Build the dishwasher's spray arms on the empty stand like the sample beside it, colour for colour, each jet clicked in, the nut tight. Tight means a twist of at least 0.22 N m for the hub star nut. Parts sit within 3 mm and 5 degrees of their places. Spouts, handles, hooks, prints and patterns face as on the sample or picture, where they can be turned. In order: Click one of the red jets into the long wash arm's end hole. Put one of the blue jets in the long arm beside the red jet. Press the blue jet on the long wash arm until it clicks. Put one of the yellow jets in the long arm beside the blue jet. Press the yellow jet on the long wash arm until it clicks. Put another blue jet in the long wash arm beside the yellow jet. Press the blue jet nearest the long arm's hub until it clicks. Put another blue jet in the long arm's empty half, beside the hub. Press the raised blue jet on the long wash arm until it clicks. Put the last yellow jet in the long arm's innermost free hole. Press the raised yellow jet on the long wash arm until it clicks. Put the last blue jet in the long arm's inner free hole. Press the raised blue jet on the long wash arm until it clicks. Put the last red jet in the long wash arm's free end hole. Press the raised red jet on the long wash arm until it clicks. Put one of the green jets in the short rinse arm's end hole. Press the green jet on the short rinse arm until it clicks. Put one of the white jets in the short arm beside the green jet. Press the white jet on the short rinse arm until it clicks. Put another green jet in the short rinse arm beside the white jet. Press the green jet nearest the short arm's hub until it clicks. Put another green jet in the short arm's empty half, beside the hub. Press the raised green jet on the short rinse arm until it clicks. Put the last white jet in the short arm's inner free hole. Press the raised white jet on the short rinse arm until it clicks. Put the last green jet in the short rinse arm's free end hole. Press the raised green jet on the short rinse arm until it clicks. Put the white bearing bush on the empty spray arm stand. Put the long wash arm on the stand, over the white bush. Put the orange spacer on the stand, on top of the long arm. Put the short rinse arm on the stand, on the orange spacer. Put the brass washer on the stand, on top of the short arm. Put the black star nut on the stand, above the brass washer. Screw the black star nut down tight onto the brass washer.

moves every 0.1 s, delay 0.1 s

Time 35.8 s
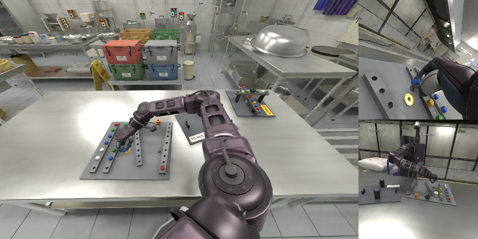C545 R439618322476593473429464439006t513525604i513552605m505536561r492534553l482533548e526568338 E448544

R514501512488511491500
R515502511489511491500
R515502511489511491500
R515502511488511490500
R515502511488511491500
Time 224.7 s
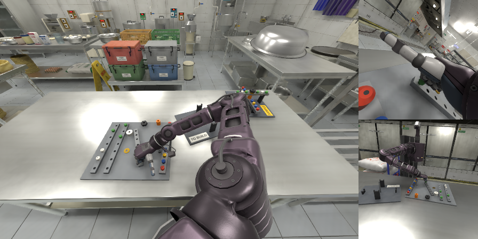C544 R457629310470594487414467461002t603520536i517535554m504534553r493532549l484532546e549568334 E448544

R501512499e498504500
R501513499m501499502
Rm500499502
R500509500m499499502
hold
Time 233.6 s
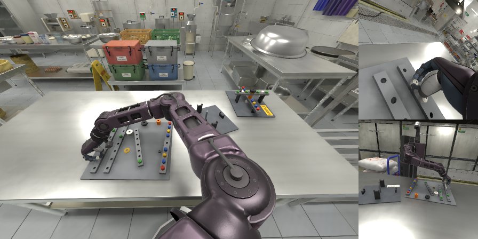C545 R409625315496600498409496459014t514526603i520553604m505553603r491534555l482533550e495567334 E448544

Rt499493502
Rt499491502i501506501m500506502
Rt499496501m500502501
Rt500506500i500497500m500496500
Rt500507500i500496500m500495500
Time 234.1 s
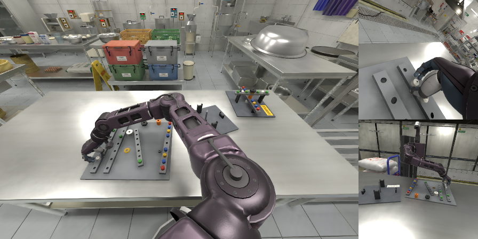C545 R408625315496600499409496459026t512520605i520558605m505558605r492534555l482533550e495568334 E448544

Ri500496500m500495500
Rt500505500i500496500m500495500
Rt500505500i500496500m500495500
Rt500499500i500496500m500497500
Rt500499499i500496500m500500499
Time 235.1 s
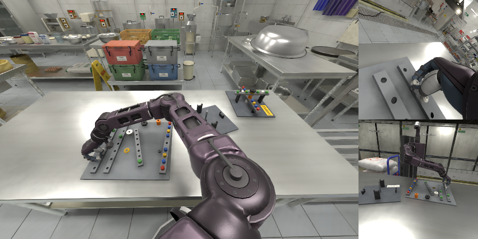C545 R408625315496600499409496459012t512526604i520548606m506552605r492534555l482533550e495568334 E448544

Rt502513496i499495497r500500497
Rt502514495i499493497m499493497l501500498
R501499499t502515495i498492497m500492497r500500498
R501494499t501515495i498493498r500500498l500500498
R503489499r500500498l500500498
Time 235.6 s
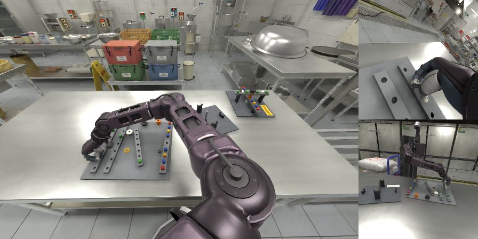C545 R409625315496600499409496459009t513528604i520548605m505551605r492534552l483533547e495568334 E448544

R511488499r500500498e511490505
R521490500e521489508
R533493501r500500498l500501498
R542496502t501516495i499492497m500491496
R546497502t502518493i499491496m500490495r500501498
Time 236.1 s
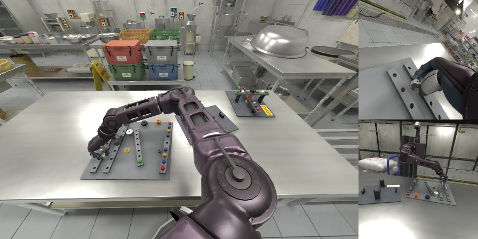C545 R419620315496600499409496459009t513528604i519549605m505551605r492533549l482534545e504564337 E448544

R548498501t502520492i498490496m499489495l500501499
R548498501t502521491
R548499502r500501499l500501499
R543499502
R536498501
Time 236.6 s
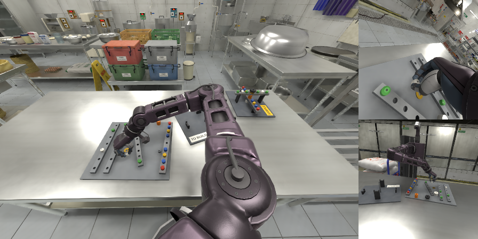C545 R444619317495600499409495459008t513529604i519548605m504551605r492535547l482535543e528562339 E448544

R525499500
R515500499t500513495i499493497m501492496r499501499
R506500499
hold
hold
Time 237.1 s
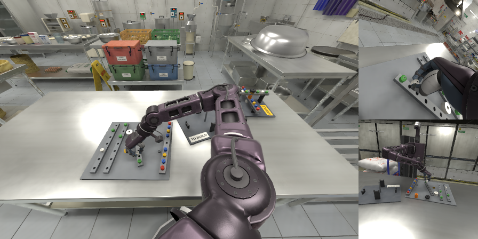C545 R454619318496600499409496459009t512528604i519548605m505551605r491536547l482535543e540561337 E448544

hold
hold
R500505500500500503500
R501511501501500505500
R501513501501500504500
R500511499
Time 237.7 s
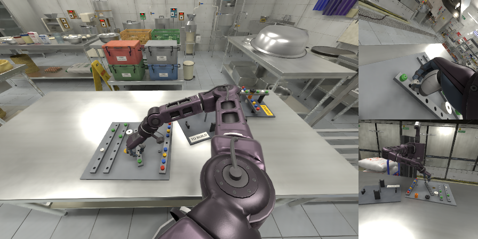C545 R454621318492600499409492459009t512528604i520548604m505551605r491536547l482535543e541562337 E448544

R499509499
R500509499t501517494m499491496e498498501
Rt502519493i499492497m499490496e499500500
Rt502522492i499491497
R499503500m500489496
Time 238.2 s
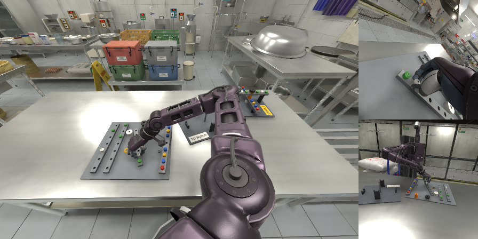C544 R454624318490599499409491459008t512528604i520547604m505550604r491536547l482535543e541562337 E448544

R499500500t502521492i498492497
R499499500m500488495
R499500499
hold
hold
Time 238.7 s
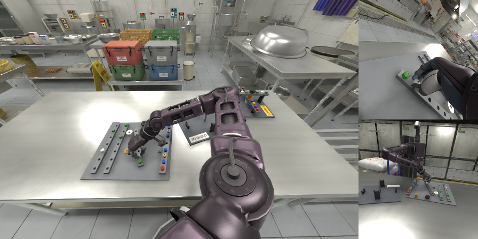C545 R454624318491600499409491459008t512529604i520547604m505551605r491536547l482535543e541563337 E448544

R499500499t501511497i499496499m500494498
Rt501500500i501500500m500499500
R499499499t500498500i500502500m500502500
R500498499t500496500i500504500m500504500
R500495499t500491500i501511500m500510500r500500501l500500501
R500491499t500491500i500512500m500510500r500498505l500500503
R500487499t500494500i499508500m500505500r500499504l500499503
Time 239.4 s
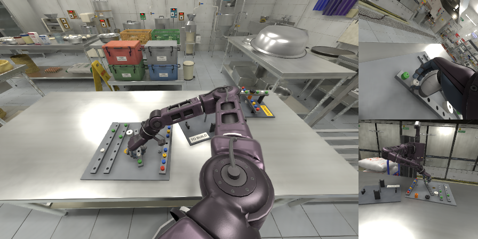C545 R454623318491600499409491459022t512522604i521555605m505558605r491536547l481535543e541562337 E448544

R499484499t500498500r501498504l501498505
R499485499500500497500r500500504l501499503
R499489499499500495500r500500504
R499494499499500496500l500500501
Rr500500502l500500501
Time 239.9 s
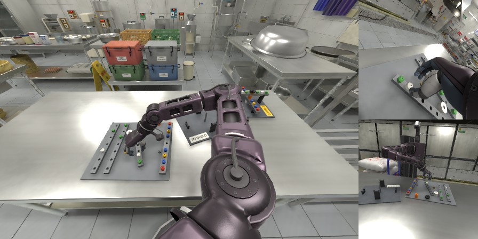C545 R454616318495600498409495459030t512518604i520560605m505561605r491534554l482534548e541560337 E448544

hold
hold
Rt508485500i499496500m498495501r500499496l501498498
Rt508484502i499490498m498491497
Rt508485501m499491497r500499496l501499497
Rt508489499i500491497m500491496r500499497
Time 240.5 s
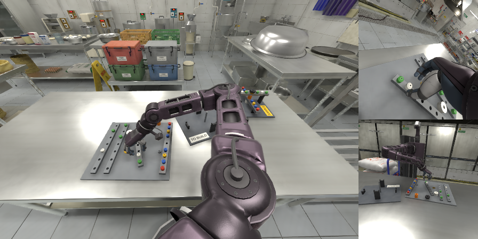C545 R454616318496600498409495459036t518507605i519556604m504556605r492533553l482532548e541560337 E448544

Rt508490498i499491497m501491496l500500499
Rt508492498i499491496m500491495
Rt508496498i499491496m500492495
Rt509499498i499492495m500492494
Rt509500498i499492495m500493494
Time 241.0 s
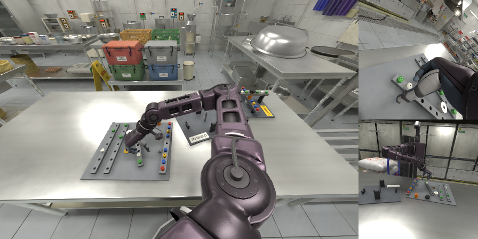C545 R454616318496600498409495459036t530493604i518541599m504542598r492532550l482532546e541560337 E448544

Rt508500498i499492494m501493494
Rt507500498i499493494m500493493
Rt507500498i499493494m500494493
Rt520501492i499494491m500489484
R500503498499501502500t520502492i499496492m500491485
